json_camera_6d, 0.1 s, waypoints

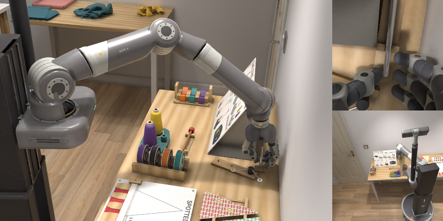R 364 182 1596, 16 78 61, 98 -3 -21, 15, tips 0 -20 175, 30 18 178, 0 18 178, -30 18 178. Base. Camera 1010, 1 -86 -51
{"arm": {"position": [0.364, 0.182, 1.596], "rotation": [0.143, -0.624, 0.768, 0.977, -0.032, -0.209], "gripper": 0.015, "thumb": [0.000, -0.020, 0.175], "index": [0.030, 0.018, 0.178], "middle": [0.000, 0.018, 0.178], "ring": [-0.030, 0.018, 0.178]}, "base": [0.000, 0.000, 0.000]}

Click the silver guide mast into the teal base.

{"arm": {"position": [0.365, 0.176, 1.602], "rotation": [0.180, -0.586, 0.790, 0.978, 0.022, -0.206], "gripper": 0.015, "thumb": [0.000, -0.021, 0.175], "index": [0.030, 0.018, 0.178], "middle": [0.000, 0.018, 0.178], "ring": [-0.030, 0.018, 0.178]}, "base": [0.000, 0.000, 0.000]}
